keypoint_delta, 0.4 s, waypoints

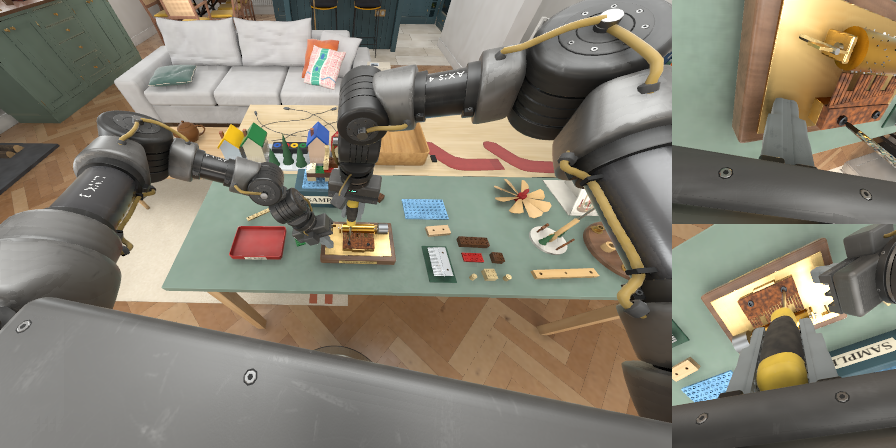R 41 453 358, 0 100 0, -98 0 21, 29. L -21 617 365, 48 88 -1, 88 -48 -3, 0. Base. Head 10 54. Camera 671, 0 81 58, 100 0 0

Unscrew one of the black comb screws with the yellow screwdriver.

R499501501460499491542500508 L500506500504498500496502500 E499500
